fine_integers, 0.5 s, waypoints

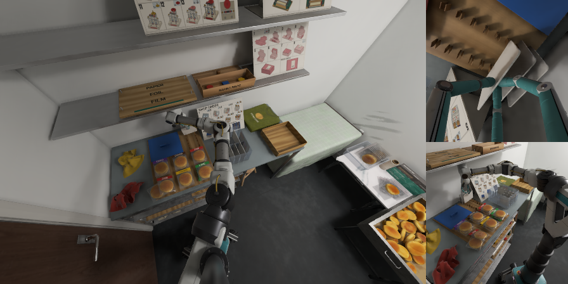R 497 -725 146, -6 -30 -95, 68 -71 18, 2, tips 0 -9 199, 6 4 199, -4 3 199. Base. Head -68 56. Camera 9 -79 1097, 20 -51 -84, -93 -37 0
49661,-72473,14585,26781,10431,-2373,163,0,-949,19944,611,377,19888,-400,295,19917,0,0,0,-11903,9821

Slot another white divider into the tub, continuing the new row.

41041,-64656,16313,25320,11745,-1725,0,0,145,19479,-661,-349,19311,808,-505,19273,10,-7,6,-11881,9825
